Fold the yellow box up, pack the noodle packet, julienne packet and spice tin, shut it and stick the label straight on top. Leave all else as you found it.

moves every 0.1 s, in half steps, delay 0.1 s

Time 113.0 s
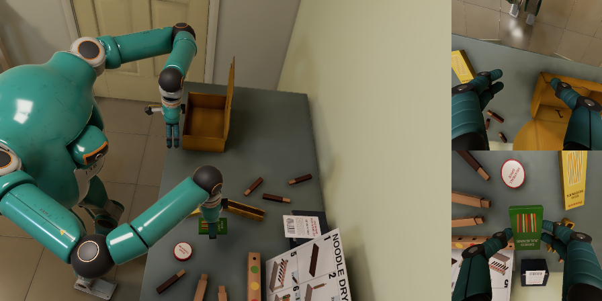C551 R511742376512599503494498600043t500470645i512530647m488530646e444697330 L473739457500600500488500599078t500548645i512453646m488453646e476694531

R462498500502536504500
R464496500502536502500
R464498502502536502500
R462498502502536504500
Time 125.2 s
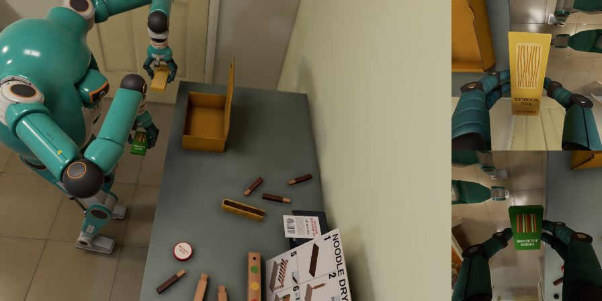C551 R449738446500600499600500492043t500470645i512530646m488530647e430692376 L456739529500600500400500508046t500532645i512469646m488469647e447691602

B491522509
B492518507
B494514505
B496510504
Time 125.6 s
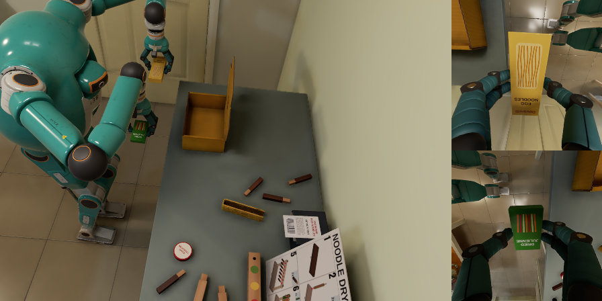C551 R447738460500600499600500495043t500470645i512530646m488530647e429692388 L451739542500600500400500505046t500532645i512469646m488469647e441691614

B498505502
Li500507499m500508498
hold
hold
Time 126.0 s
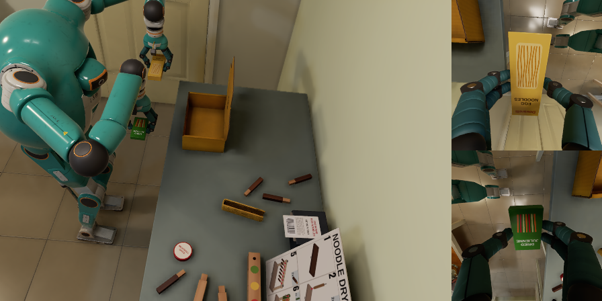C551 R446738462500600499600500495043t500470645i512530646m488530647e429692391 L451739544500600500400500505046t500532645i512469646m488469647e439691618

hold
hold
R498500464 L531504470500500498500
R500500430 L562510441
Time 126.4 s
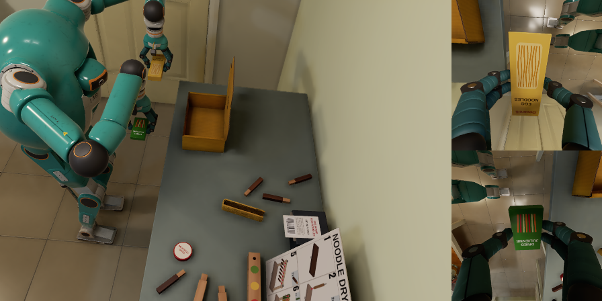C551 R446738462500600500600500495043t500470645i512530646m488530647e429692391 L451739544500600500400500505046t500532645i512469646m488469646e439691617

R525500433500500498500 L570510428500500496500
R552500458500500496500 L571510430
R575500484500500496500 L571512434500500496500
R588500494500498496500 L571510434499500494500
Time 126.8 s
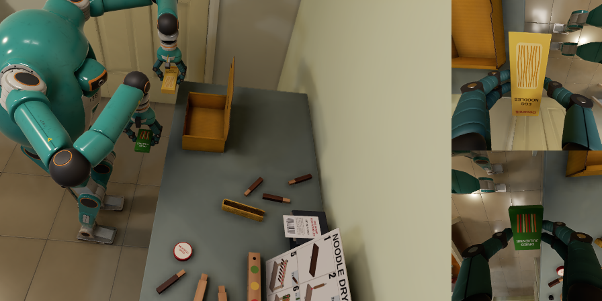C551 R452738449502600499600498495043t500470645i512530646m488530647e420691383 L465741530502600500400502505046t500532645i512469646m488469646e449694603

R594500496499498494500 L571510432499498494500
R592500494499500492500 L571510430499498494500
R590498494501500492500 L571510432499500494500
R586498496501500494500 L571510434499500494500
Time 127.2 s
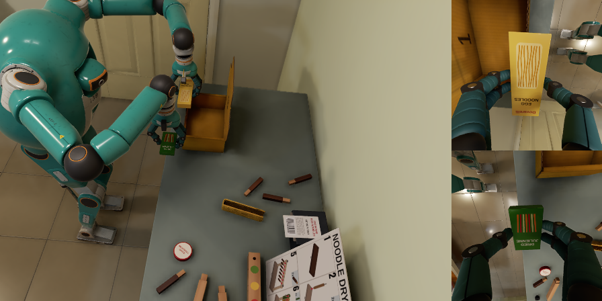C551 R472738448505600499600495496043t500470645i512530646m488530647e427693389 L481743515505600500400505504046t500532645i512469646m488469646e455696586

R564500499500500496500 L567510434499500494500
R536500498 L560508441
R514500498500500496500 L536502466500500496500
hold
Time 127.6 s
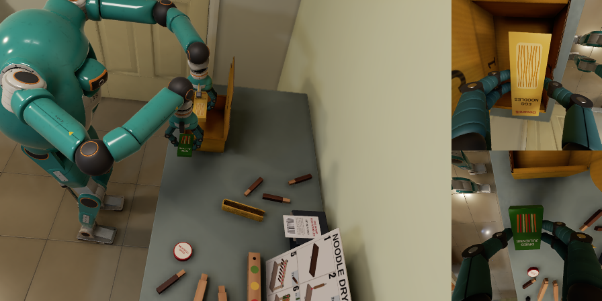C551 R486738447508600500600492496043t500470645i512530646m488530647e432694394 L496746500508600500400508504046t500532645i512469646m488469646e458696568

L500500500
hold
hold
hold
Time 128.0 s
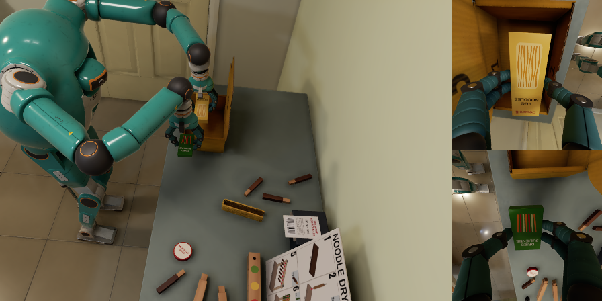C551 R486738447509600499600491496043t500470645i512530646m488530647e432694394 L497746499509600500400509504046t500532645i512469646m488469646e458696566

hold
hold
L516522500499500508500
L530548499500500514500
L522570498499500510500
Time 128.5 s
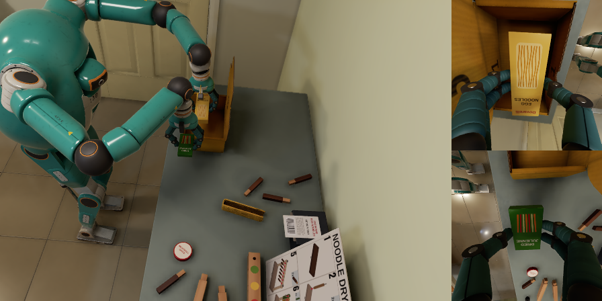C551 R486738447509600499600491496043t500470645i512530646m488530647e432694394 L498748499507600500400507504046t500532645i512469646m488469646e458696565

L508578499e497534488
L502578502500500500500e495534494
L502566502e495532494
L500554500e498528496
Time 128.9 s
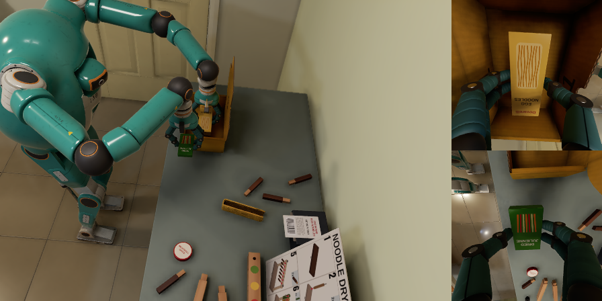C551 R486738447509600499600491496043t500470645i512530646m488530647e431694394 L501764499502600499400502504046t500532645i512469646m488469646e457704560

L500534498
L500516500
R500498500
hold
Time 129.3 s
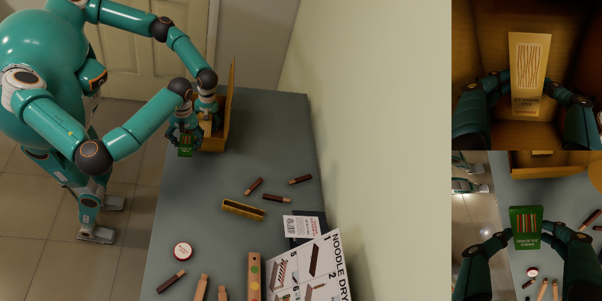C551 R486738447509600500600491496043t500470645i512530646m488530647e432694394 L501772499502600499400502504046t500532645i512469646m488469646e456708560

hold
L502500500
hold
L500500500
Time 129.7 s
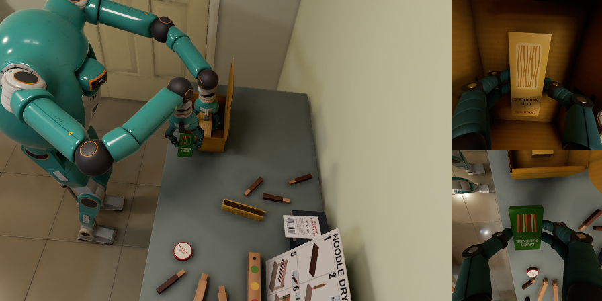C551 R486738447509600500600491496043t500470645i512530646m488530647e432694394 L501772499501600499400501504046t500532645i512469647m488469646e456708560

hold
L500500500500500500500
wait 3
Lt500494499i500505499m500505499
Lt500498500i500501500m500501500
Lt500501500i500499500m500499500
Lt500502500i500498500m500498500
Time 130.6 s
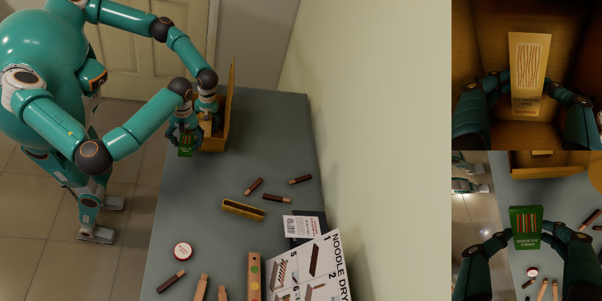C551 R486738447509600500600491496043t500470645i512530646m488530647e432694394 L501772499501600499400501504046t500533645i512469647m488469646e456708560

Lt500503500i500497500m500497500
Lt500503500i500497500m500497500
hold
Lt500502500
Lt500501500
hold
L500498500
L500486500
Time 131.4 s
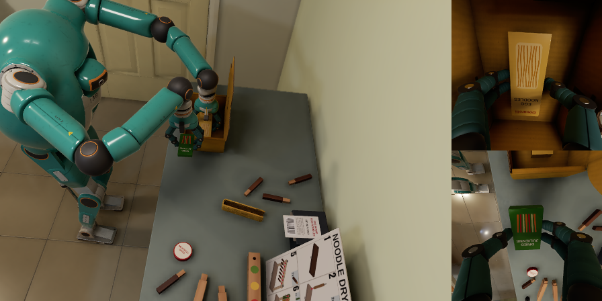C551 R486738447509600500600491496043t500470645i512530646m488530647e432694394 L501772499501600499400501504055t500537645i512465647m488465646e456708560

L500466500i500499500m500499500
L500436500
R500500504 L500416502
R504502516 L499412506
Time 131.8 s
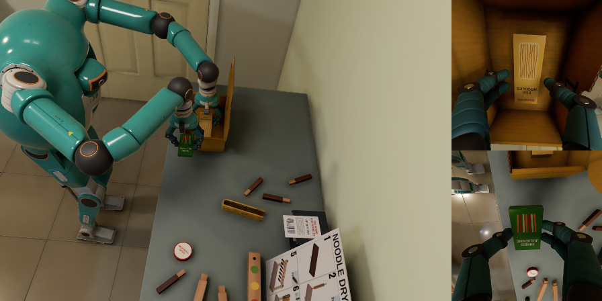C551 R486738447509600500600491496043t500470645i512530646m488530647e432694394 L501761499502600499400502504055t500537645i512464647m488464646e457704560

R510506533 L494422521
R517510564 L488448552500500498500
R522514592 L483472582502500496500e496484593
R526516604 L481482597
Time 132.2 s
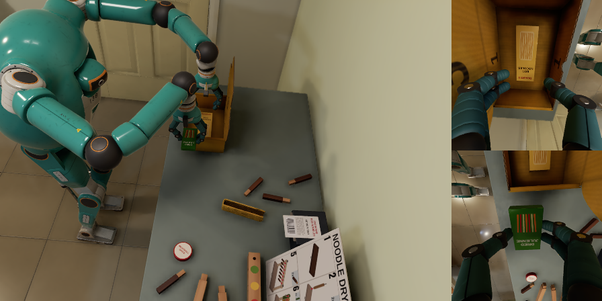C551 R489740457509600500600491496043t500470645i512530646m488530647e436695400 L500747507503600499400503504056t500537645i512464647m488464646e458697568

R526514604 L479482597500500498500
R525516600 L478484595500500498500
R525516596 L478484595500500498500
R521512580 L478484595500500498500
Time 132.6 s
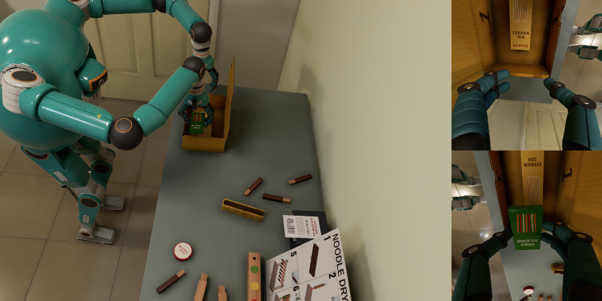C551 R495744480508600499600492496043t500470645i512530646m488530647e447697419 L495743529506600499400506504056t500537645i512464647m488464646e454695590

R515508561 L478484595502500498500
R508504531 L478484593502500498500e455482580
R503502508 L481486583500500498500e455480569
L489490547
